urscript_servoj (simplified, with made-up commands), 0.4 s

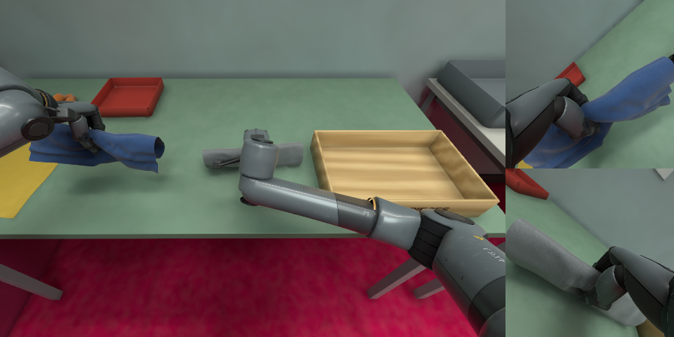R joints 45 31 -65 102 1 -77 79, 615 4 40, 29 0 -96, 96 -1 29, 5, tips 16 26 123, 24 48 124, 6 48 124, -15 70 120. L joints 9 86 -8 120 67 -62 36, 555 376 149, -1 0 -100, -100 4 1, 10, tips 16 -25 124, 24 -53 126, 6 -50 126, -13 -49 122. Torso joints 583. Base. Head 0 49. Camera 129 0 536, 66 0 -75, 0 -100 0
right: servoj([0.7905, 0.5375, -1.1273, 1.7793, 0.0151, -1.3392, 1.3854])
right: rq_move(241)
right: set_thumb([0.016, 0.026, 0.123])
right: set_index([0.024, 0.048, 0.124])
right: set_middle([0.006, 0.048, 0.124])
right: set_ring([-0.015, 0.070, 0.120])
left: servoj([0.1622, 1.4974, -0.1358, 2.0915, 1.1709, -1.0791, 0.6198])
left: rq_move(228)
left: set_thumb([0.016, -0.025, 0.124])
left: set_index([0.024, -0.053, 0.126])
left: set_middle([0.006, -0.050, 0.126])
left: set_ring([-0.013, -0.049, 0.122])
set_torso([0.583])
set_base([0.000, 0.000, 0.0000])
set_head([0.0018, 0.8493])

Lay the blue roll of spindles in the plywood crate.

right: servoj([0.7532, 0.5504, -1.1603, 1.8063, -0.0976, -1.3302, 1.4368])
right: rq_move(255)
right: set_thumb([0.018, 0.039, 0.120])
right: set_index([0.023, 0.041, 0.121])
right: set_middle([0.006, 0.045, 0.122])
left: servoj([0.1633, 1.4976, -0.1357, 2.0912, 1.1719, -1.0800, 0.6197])
left: rq_move(255)
left: set_thumb([0.018, -0.044, 0.120])
left: set_index([0.023, -0.042, 0.121])
left: set_middle([0.006, -0.044, 0.123])
left: set_ring([-0.013, -0.047, 0.121])
set_base([0.000, 0.000, 0.0002])
set_head([0.0029, 0.8482])
